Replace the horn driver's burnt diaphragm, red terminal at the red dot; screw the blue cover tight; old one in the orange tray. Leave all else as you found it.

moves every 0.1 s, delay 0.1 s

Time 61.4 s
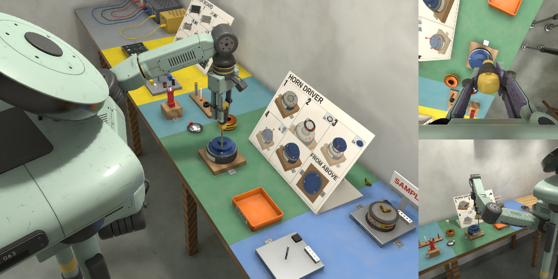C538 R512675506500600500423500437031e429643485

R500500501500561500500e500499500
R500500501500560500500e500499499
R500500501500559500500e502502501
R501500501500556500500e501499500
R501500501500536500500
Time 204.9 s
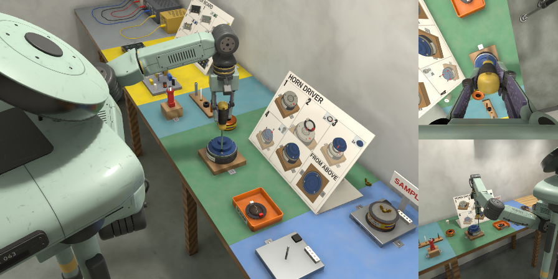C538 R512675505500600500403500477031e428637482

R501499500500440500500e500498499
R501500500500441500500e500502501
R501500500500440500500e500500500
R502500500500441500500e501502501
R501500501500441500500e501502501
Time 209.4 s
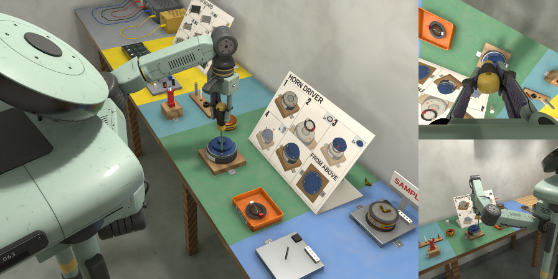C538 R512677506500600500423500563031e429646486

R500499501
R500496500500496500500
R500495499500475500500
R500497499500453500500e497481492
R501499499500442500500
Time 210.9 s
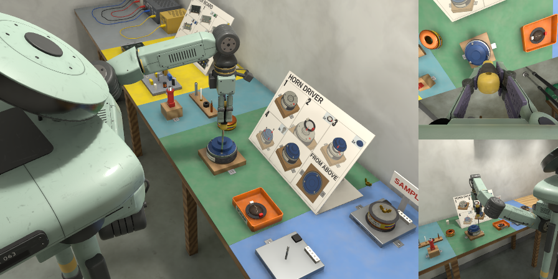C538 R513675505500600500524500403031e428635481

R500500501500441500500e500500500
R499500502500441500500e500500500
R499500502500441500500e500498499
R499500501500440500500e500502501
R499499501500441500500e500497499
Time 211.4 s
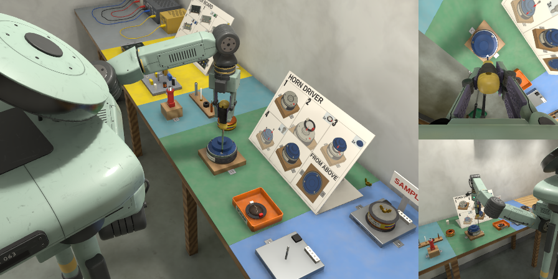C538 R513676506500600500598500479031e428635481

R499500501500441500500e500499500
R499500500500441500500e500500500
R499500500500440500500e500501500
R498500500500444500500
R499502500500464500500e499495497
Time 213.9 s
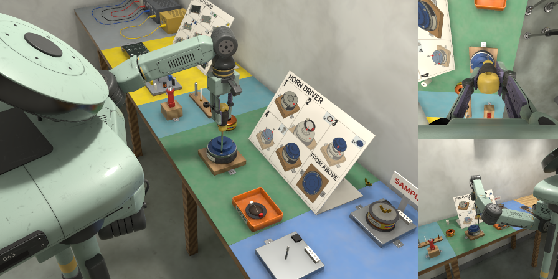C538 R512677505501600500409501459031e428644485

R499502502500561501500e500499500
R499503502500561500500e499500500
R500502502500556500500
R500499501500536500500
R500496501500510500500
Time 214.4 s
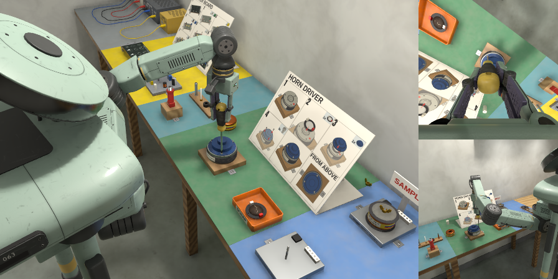C538 R512677506500600500419500559031e428645486

R500495499500478500500
R500496498501453500500
R501499499500442500500
R501500499500441499500
R501500499500439500500e498486493
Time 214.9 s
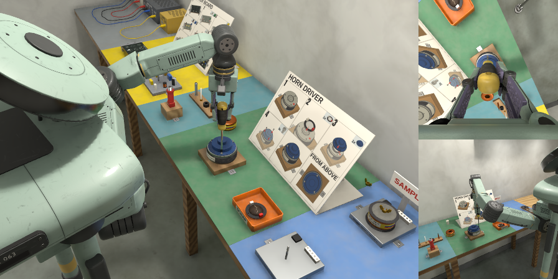C538 R512676505500600500400500499031e428640484

R501500499500441500500
R502500500500442500500e500492496
R502499500500441500500e500496498
R501500501500440500500e501502501
R501500501500441500500e500498499
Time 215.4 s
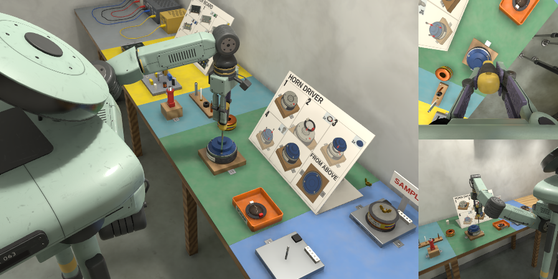C538 R513676505500600500457500410031e428634481

R501500501500440500500e500500500
R501499501500440500500e501500500
R501500501500439500500e501502501
R500500501500440500500e501502502
R500500501501441500500e500499500
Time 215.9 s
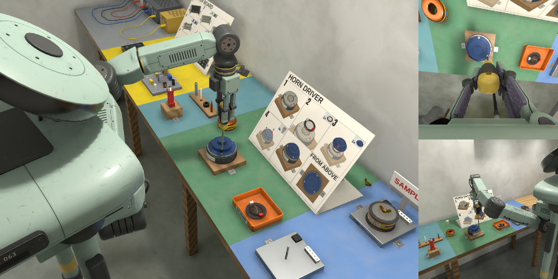C538 R513676506500600500563499422031e428635481

R499500502500440500500e500499500
R499500502500440500500e500498499
R499499501500440500500e500502501
R499499500500440500500e500498499
R499500501500439500500e500500500
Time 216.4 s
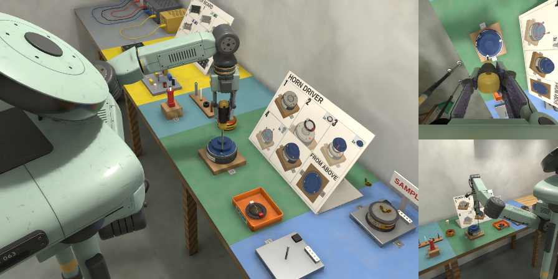C538 R513675506500600500597500523031e428635481

R498500501500440500500e499499499
R499500500500445500500e500503501
R499500499500465500500
hold
R500499500500498500500
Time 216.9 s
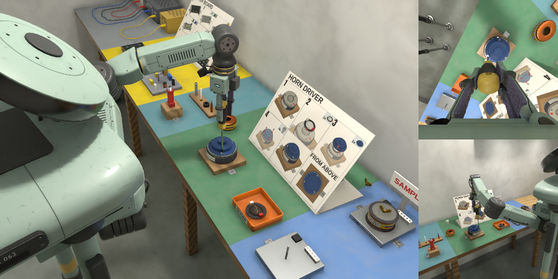C538 R512676507500600500546500589031e428635481

hold
hold
R500503500
R500505500500505500500
R500505500500525500500
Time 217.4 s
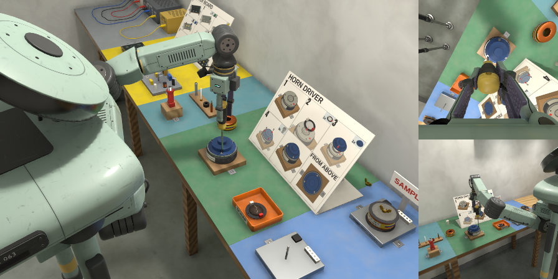C538 R512676507500600500546500589031e428635481

R502504500500547500500e502520510
R502503500499557500500
R502503500499561500500
R501503499499560499500e501514506
R501503499499560499500e499505502
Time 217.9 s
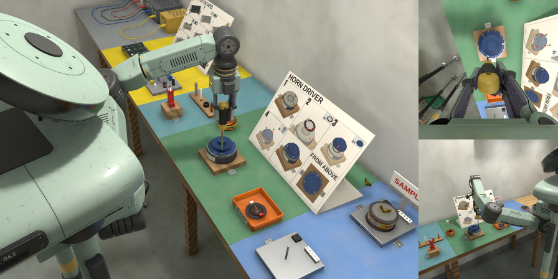C538 R513677506500600501598500518031e430643485

R501503499499561500500
R501503498499559500500e499501500
R500502499499550500500
R500502499499541500500e499504501
R500502499499538500500e498497498
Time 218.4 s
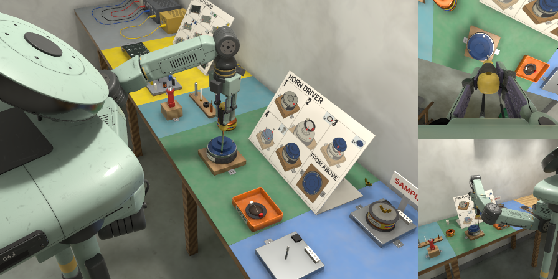C538 R513677506500600501567500426031e430644486

R500502499499536500500
R499502499499536500500
R499502499499537500500e499500500
R499502499499537500500e497495498
R499502499499536500500
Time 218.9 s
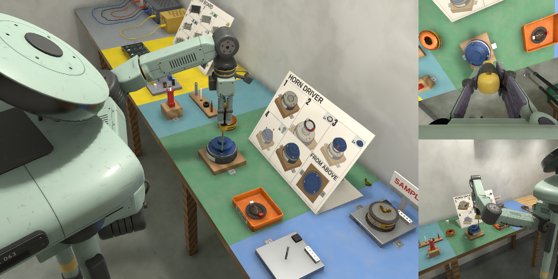C538 R513677505501600500505500400031e429644486

R499502499499536501500e501505502
R499502500499536501500e499497498
R499502500499536500500
R499502499500536500500
R499502499500537501500e500499500
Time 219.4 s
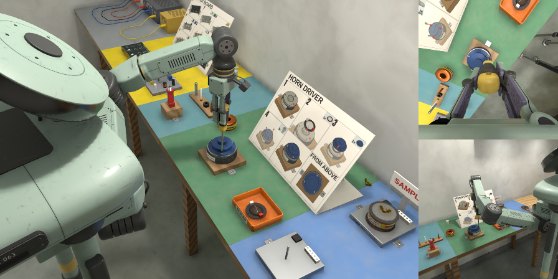C538 R513677505501600500447500415031e429644485

R499502500500535501500e499493497
R499502500500527501500
R500502501500519501500
R500502501499515501500
R500502500500513500500
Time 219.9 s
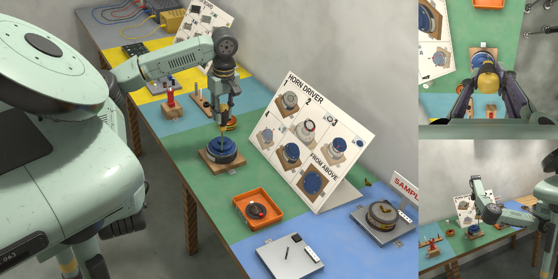C538 R512677505500600500411500455031e429644485

R499502500500513500500
R500500501500496500500
hold
hold
hold
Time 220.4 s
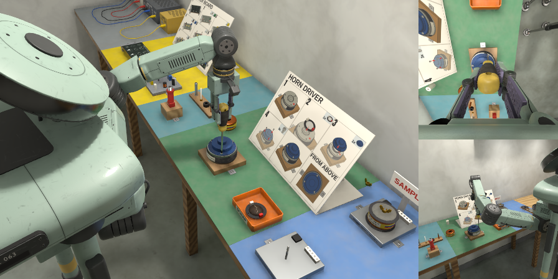C538 R512677505500600499409500458031e429645486

hold
R500496499
R501492499501496500500
R501490499501475500500
R501489500500453500500
R501486502499443500500
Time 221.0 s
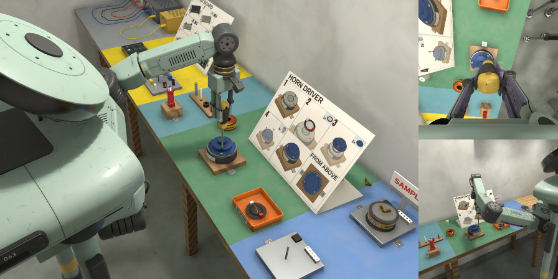C538 R513674505500600500423500436031e429642485

R500484504500441500500
R498487508500441500500e501481490
R495492511500441500500e500491495
R493497514500441500500e499498499
R493499516501441500500e498501500
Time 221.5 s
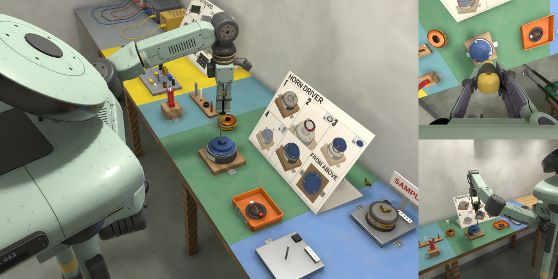C538 R511668509500600499522499402031e430632480

R492500518501440500500e498498498
R491500519500440500500e499501500
R491500518500440500500e499498499
R492500516500441500500e500499500
R492501514501440500500e498500500
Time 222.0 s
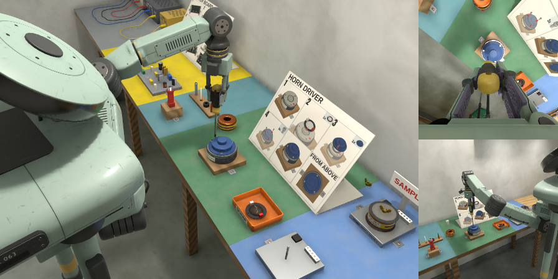C538 R507668519500600500597500477031e429632480

R493505511501441500500e497501500
R494510508500439500500e496504501
R497514504500440500500e496506502
R498514502500442500500e496507503
R498511500500446500500e496502500
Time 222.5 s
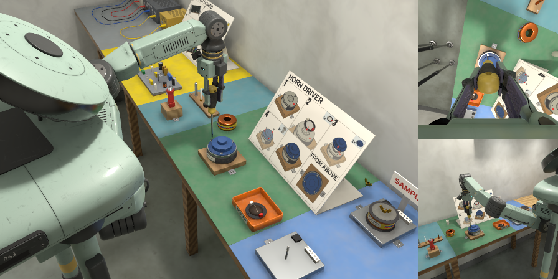C538 R504673523500600500563500578031e428633480

R499508500500466500500
R500505500500492500500
R501504500500523500500
R501502500500547500500
R502502500500558500500
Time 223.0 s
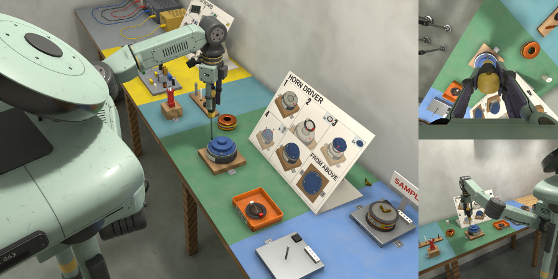C538 R504676523500600501550500587031e426635481

R502503500499559500500
R502503499499560500500e501511505
R501503499499561500500
R501503499499559500500
R501502499499561500500
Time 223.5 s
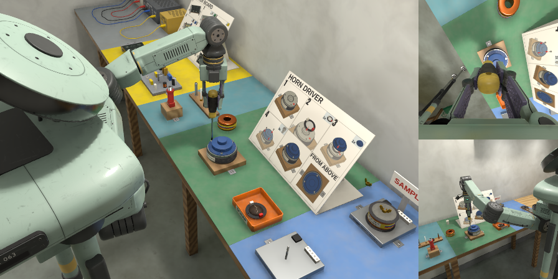C538 R505676523500600501600500495031e427641484

R500502498499560500500e500508503
R500502498499559500500e499501500
R500502498499560500500
R499502498499559501500e499501500
R499502499499560501500e499498499
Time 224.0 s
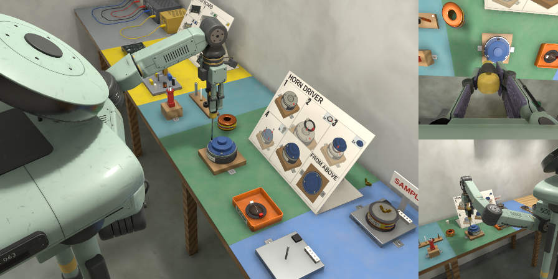C538 R505676522500600501538501407031e427645485

R498502499499559501500
R498502499499559501500e499499499
R498502500499559501500
R498502500499560501500e500500500
R499502500500561501500e500497499
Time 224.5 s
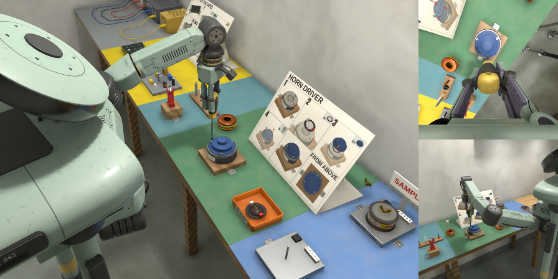C538 R504676522501600500434501425031e426645485

R499502501500560501500
R499502501500560501500e500498499
R499502502500559501500e499497499
R499502501500556500500
R500502501500536500500
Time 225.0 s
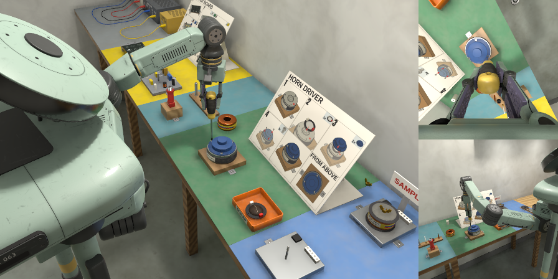C538 R503676522500600500404500527031e426644485

hold
hold
R500502500500500500500
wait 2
R500498500
R500495500500495500500
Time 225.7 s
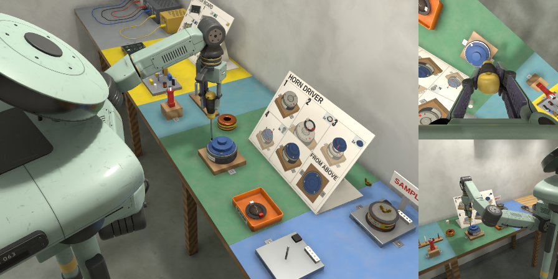C538 R503676522500600500411500546031e426646485

R501495500500475500500
R501497499500453500500
R501499499500442500500
R501500499500440500500
R501500499500441500500e500483492
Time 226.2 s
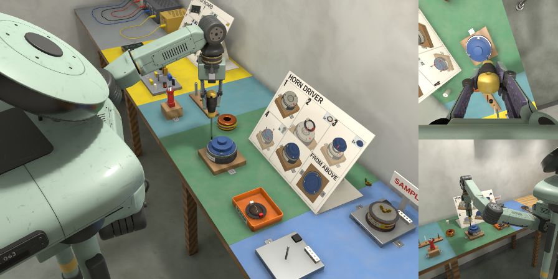C538 R504675522500600500401500489031e426641484

R502499499500441500500
R501499500500441500500
R501500501500440499500e500495498
R501500501500439499500
R501500501500441500500e501502501
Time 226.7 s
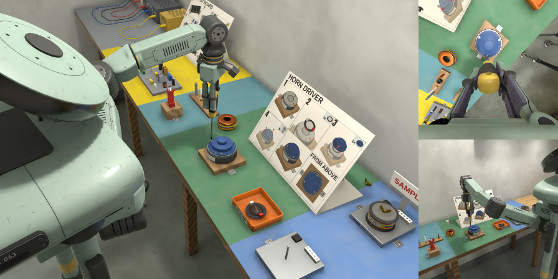C538 R504675522500600500467500406031e427634480

R501499501500440500500
R501500501500440500500e501504502
R500499501500441500500
R500500501500441500500e501500501
R499499502500441500500e501500501
